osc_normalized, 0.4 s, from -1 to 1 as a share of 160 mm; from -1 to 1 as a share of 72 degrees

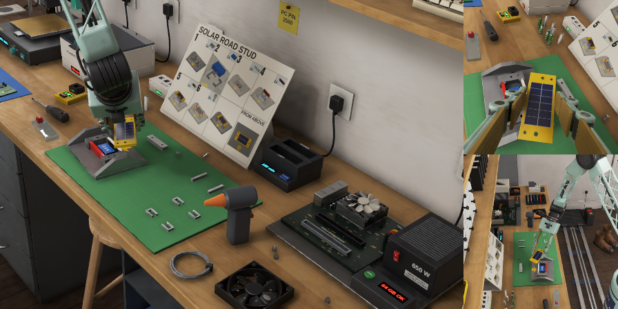R 578 -306 127, 41 50 -76, 84 -52 11, 57. Base. Camera -216 -1616 977, 57 63 -52, 76 -65 5

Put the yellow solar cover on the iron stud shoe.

[-0.125, 0.302, -0.178, -0.023, 0.073, 0.292, 0.46, 0.000, 0.000, 0.000]
